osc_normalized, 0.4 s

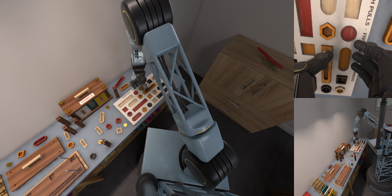R 580 356 850, 0 0 -100, 54 84 0, 43, tips 0 -34 176, 30 32 178, 0 32 178, -30 32 178. Base. Camera 5 213 1723, 48 7 -87, 14 -99 0

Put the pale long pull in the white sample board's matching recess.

[0.392, 0.062, 0.068, -0.005, 0.001, 0.460, -0.01, 0.000, -0.088, 0.000, 0.000, 0.086, 0.004, 0.000, 0.087, 0.001, 0.000, 0.086, 0.003, 0.000, 0.000, 0.000]
